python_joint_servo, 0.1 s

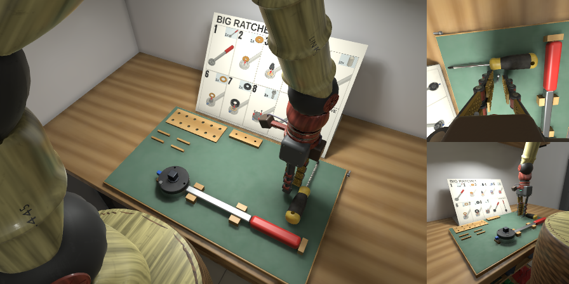R joints 25 7 42 105 0 26 71, 438 -188 46, 0 0 -100, -99 10 0, 20. Torso joints 258. Camera 18 -244 654, 56 35 -75, 47 -88 -6
arm.servo_j([0.434, 0.129, 0.725, 1.826, -0.003, 0.459, 1.242])
arm.gripper.move(0.020)
torso.move(0.258)

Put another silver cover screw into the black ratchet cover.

arm.servo_j([0.433, 0.141, 0.733, 1.821, -0.003, 0.443, 1.246])
